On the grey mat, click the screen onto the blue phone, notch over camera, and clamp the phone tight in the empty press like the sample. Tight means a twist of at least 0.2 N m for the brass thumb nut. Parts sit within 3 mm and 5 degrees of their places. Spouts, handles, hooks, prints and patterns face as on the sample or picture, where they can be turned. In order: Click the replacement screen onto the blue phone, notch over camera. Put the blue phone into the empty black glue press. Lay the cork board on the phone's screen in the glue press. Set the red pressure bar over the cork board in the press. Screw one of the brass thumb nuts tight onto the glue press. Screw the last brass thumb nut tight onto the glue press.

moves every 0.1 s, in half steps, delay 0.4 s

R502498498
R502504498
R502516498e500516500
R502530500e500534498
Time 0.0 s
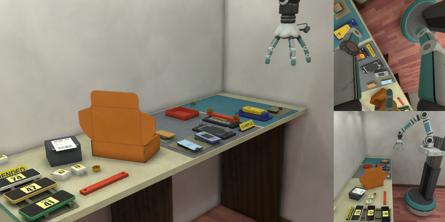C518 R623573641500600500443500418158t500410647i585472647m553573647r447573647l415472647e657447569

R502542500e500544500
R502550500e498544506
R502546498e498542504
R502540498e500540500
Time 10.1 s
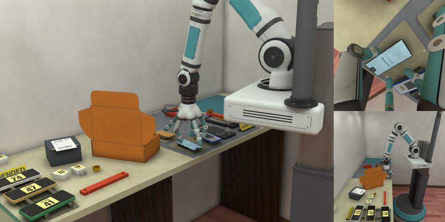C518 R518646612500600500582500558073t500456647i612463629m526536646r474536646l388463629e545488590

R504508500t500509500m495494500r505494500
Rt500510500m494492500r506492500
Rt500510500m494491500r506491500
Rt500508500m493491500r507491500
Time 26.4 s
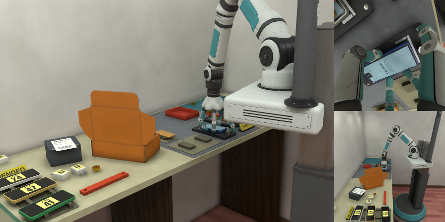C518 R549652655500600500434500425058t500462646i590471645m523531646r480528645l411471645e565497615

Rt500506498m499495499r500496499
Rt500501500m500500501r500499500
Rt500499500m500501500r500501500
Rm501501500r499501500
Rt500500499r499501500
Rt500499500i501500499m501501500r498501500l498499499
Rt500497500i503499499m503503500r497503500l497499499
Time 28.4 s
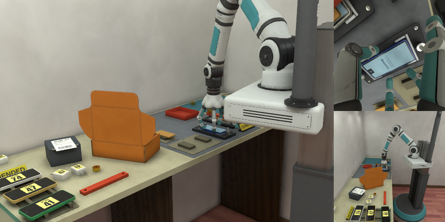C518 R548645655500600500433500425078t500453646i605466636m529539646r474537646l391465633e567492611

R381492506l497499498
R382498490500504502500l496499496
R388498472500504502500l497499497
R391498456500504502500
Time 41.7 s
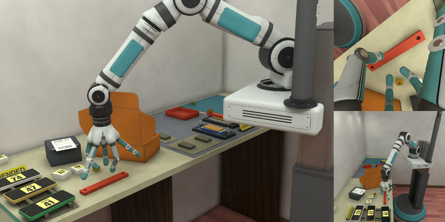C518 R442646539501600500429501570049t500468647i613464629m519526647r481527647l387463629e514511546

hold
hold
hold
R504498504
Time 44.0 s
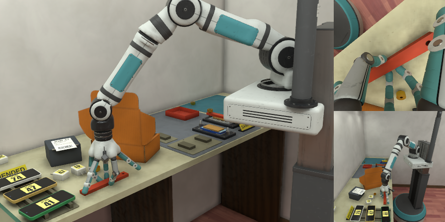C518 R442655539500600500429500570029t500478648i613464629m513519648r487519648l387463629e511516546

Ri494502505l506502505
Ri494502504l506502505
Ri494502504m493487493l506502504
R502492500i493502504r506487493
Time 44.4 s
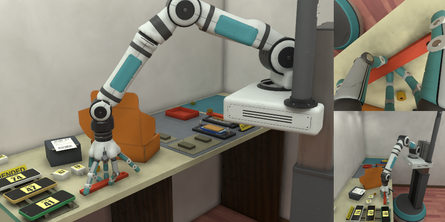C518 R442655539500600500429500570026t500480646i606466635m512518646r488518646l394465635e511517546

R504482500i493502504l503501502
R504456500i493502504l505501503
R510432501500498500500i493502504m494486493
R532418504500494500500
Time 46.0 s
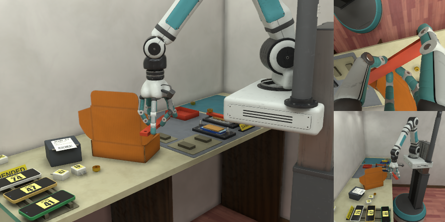C518 R492604554499600499406499535026t500480646i589471645m512518646r488518646l406470643e566470553

R587452572500470498500
R581474578502470496500
R577490582502470496500
R570502587500470498500
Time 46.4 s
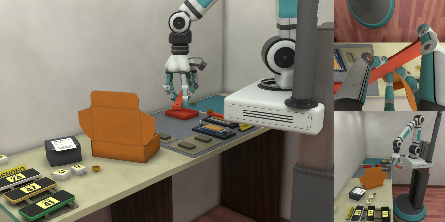C518 R513587567498600499401498513026t500480646i589471645m512518646r488518646l407470644e596466551

R566510591500470498500
R563528597502470498500
R559550602502468500500m495485492r504486493
R553570606502468498500
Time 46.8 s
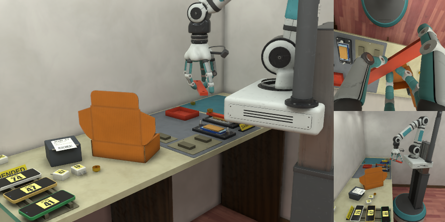C518 R529584584499600499400499491026t500480646i589471645m512518646r488518646l408470644e606468544

R548584612502470498500
R542588615502470498500
R540586617502472500500
R534584617502472500500
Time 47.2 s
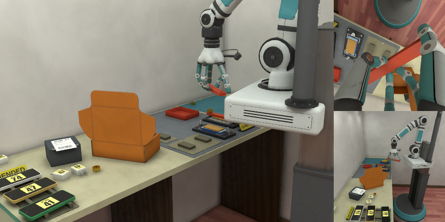C518 R542594605499600499405499468026t500480646i589471645m512517646r488517646l408470644e594466548

R530582618502472500500
R524582616504474498500
R520586612504476498500
R514584589502480500500m496485493r504487494
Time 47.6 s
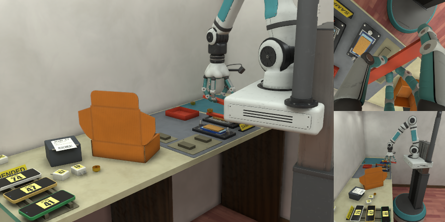C518 R550613630499600499415499448026t500480646i589471645m512517646r488517646l408470644e579470576

R508574555502488500500
R504554526502494500500
R501530508
R502512500
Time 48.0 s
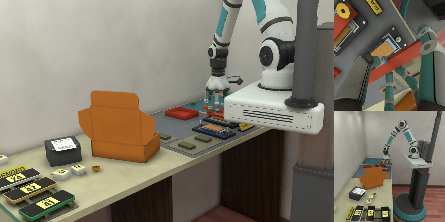C518 R553632653500600499425499433026t500480646i589471645m513517646r488517646l408470644e573483602

hold
R500500500502500500500
R500498500r503486494
hold
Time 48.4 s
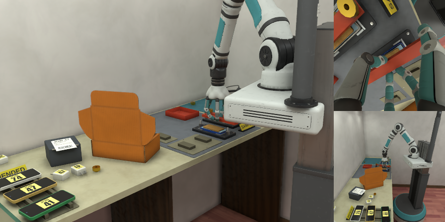C518 R554640656500600499427499432026t500479646i589471645m513517646r488517646l408470644e571489608

hold
hold
R500498498
hold
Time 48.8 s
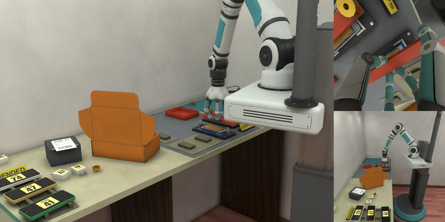C518 R554640656500600500427500431026t500479647i589471645m513517646r488517646l408470644e571489608

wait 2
R498498498
R494498500
R488498501
R482498503t500518490m497485493r502486494
R478500502
R480506501
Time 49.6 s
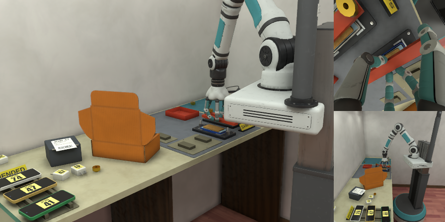C518 R553640656500600500427500431026t500479647i589471645m513517646r488517646l408470644e571489608

R488516499
R496522500
R500518500
R500512498
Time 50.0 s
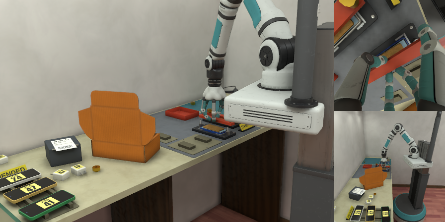C518 R549641657500600500427500431026t500479647i589471645m513517646r487517646l408470644e568490609

R500508498
R502508498
R502508498
R502506500
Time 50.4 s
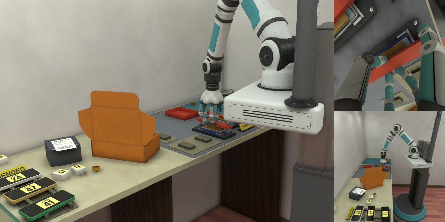C518 R548645657500600500427500432026t500479647i589471645m513517646r487517646l408470644e566493612

R500504500
R500504498
hold
hold
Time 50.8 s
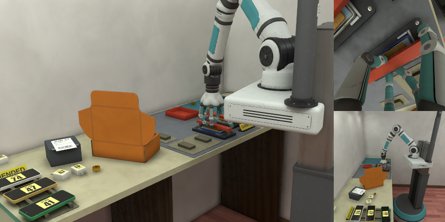C518 R548647657500600500427500432026t500479647i589471645m513517646r487517646l408470644e566495613

Rt500514492m496490495r503491495
Rt500505498m499496499r501496499
Rt500499500m501500500r499500500
Rm501500500r499500500
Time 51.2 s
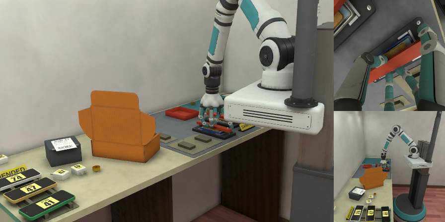C518 R547648657500600500427500432026t500479647i589471645m513517646r487517646l408470644e566495613

Rt500499500m501500500r499500500
Rm501500500r499500500
Rt500497499m502502499r498502499
Rt500493499i508497496m504505499r496505499l493498496
Rt500493500i513496492m504505500r496505500l488496492
Rt500497501i513496492m502503501r498503501l488496492
Ri512496491l489497492
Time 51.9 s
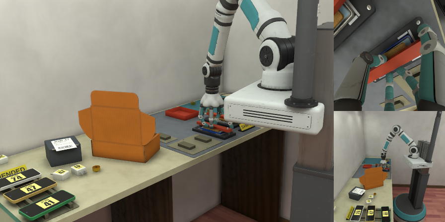C518 R547648657500600500427500432031t500477647i589471645m513519647r486519647l408470644e566495613

Rt500501500i512496491l490497492
hold
R502496500i505498495l496499496
R502490500
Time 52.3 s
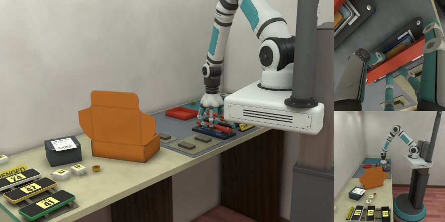C518 R547648657500600500427500432042t500471647i602467638m517523646r483523646l396466637e566495613

R502482498l498500498
R502478498i501500499l496499496
R500482498l496499496
R500488498i501500500
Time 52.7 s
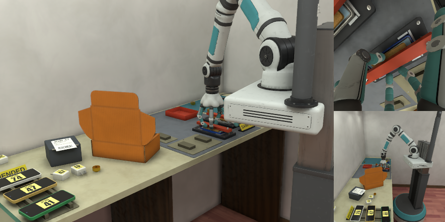C518 R548648657500600500427500432042t500472647i611464630m517523647r483523647l389464631e566495613

Rl496498496
hold
Rl497499497
Rl499500499
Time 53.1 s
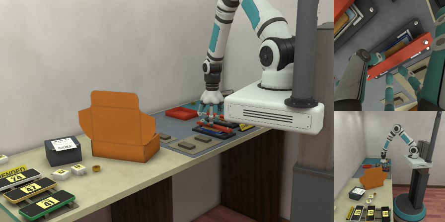C518 R547644657499600500427500432042t500472647i612463629m517523647r483523647l390465632e567492611

hold
Rt500491503i496501503m505507502r495507502l503501502
Rt500472506i488504510m517523506r483523506l511504509
Rt500452503i479507514m528539503r472539503l519506513
Rt500453497i478507513m529540497r471540497l520506511
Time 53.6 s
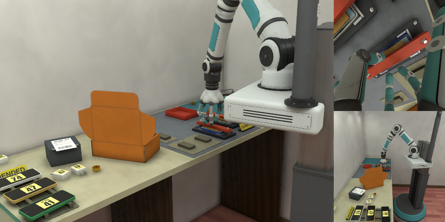C518 R547644657500600500427500432042t500472647i613463629m517523647r483523647l388464630e567492611

Rt500469495m520528494r480528494l513504506
Rt500483495i492503504
hold
hold
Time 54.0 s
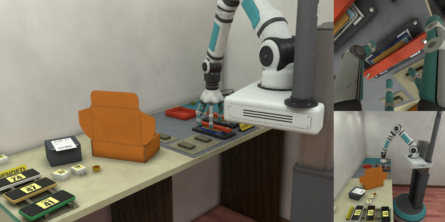C518 R547644657500600500427500432131t500425651i594470643m543559652r457559652l408470645e567492611

R502492498t500506500i498501500m500499499r500499499l501501499
R500482498t500512500i495502500m497496500r503496500l505502500
R496458496500498500500t500513500i492502500m496494500r504494500l508502500
R487436489500494500500t500510500i491503500m495492500r505492500l509503500
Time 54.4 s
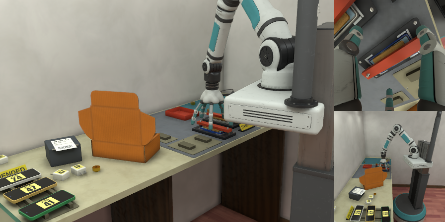C518 R547644657500600500427500432158t500409646i586472647m552572647r448572647l415472647e567492611

R466420470500484500500t500506500i490503500m494492500r506492500l509503500
R441414452500474500500t500505500i490503500m494492500r506492500l510503500
R422412438500466500500i490503500m494492500r506492500l510503500
R411412428498462500500t500504500i490503500m494491500r506492500l510503500
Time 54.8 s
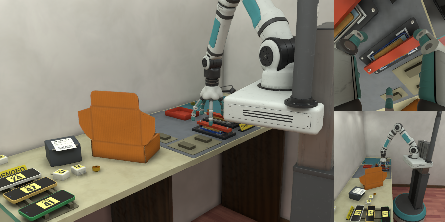C518 R546635656499600500429500430143t500423647i577475647m548566647r452566647l423475647e568487605

R405410423498460500500t500505500i490503500m494491500r506492500l510503500
R403410423498458500500t500507500i490503500m494491500r506492500l510503500
R403410423498458500500t500508500i490503500m493491500r506491500l510503500
R405412425498458502500t500508500i489504500m493491500r507491500l511504500
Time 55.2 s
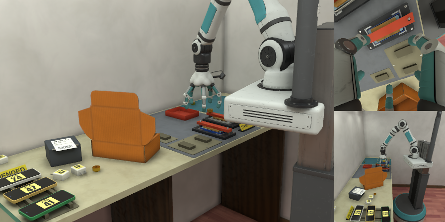C518 R530616643500600501447500415123t500429647i565479647m540555647r460555647l435479647e567477587

R405410425498458502500t500508500i489504500m493491500r507491500l511504500
R403412425498458502500t500508500i489504500m493491500r507491500l511504500
R403420425498458500500t500508500i489504500m493491500r507491500l511504500
R403434425498458500500t500509500i489503500m493491500r507491500l511503500
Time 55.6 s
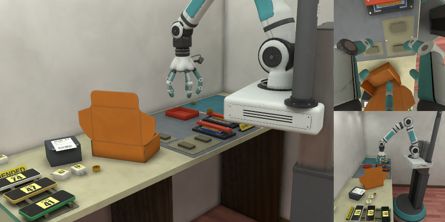C518 R509597626500600501477501403099t500438647i552483647m532544647r467545647l447483647e568471572

R403458425498458502500t500510500i489503500m493491500r507490500l511503500
R405480425498458502500t500511500i494502500m496495500r507490500l506502500
R405492427500458502500t500511499i494502499m496495499r503495499l506502499
R405498427500458502500t500511499i495502499m497496499r502496499l505502499
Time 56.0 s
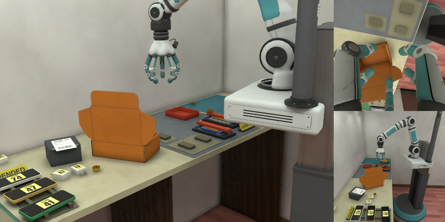C518 R487580609501600501509500400074t500449647i539487647m524534647r475534647l461487647e567470566

R405498425498458502500t500505500i498501499m499498499r501498499l502501499
R407498425498458502500t500503499i492503497m495493497r505493497l508503497
R407500425500458502500t500500501i499500500m500499500r501499500l501500500
R407504427500460502500t500503501m500500501
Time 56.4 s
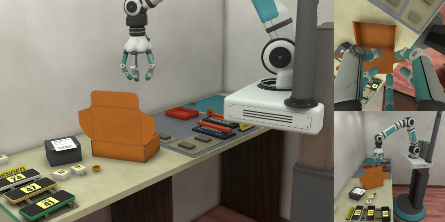C518 R466577592500600501540501408052t500463646i531490647m519527647r481526647l469490647e555474564

R411516430498462500500t500504501
R418532436498464500500t500505498i495502498m497495498r503496498l505502498
R439556452500472502500t500502499i501500500m501500500r499501500l500500501
R462572469500482504500m501501501r499502501l499500501
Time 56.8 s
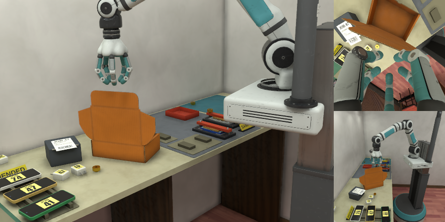C518 R445578575500600501567500426046t500466647i528491646m517524646r483523646l472491646e540482560

R485582487500492502500
R498584496t500500501
R502586500i500500501m500501500
R504586500
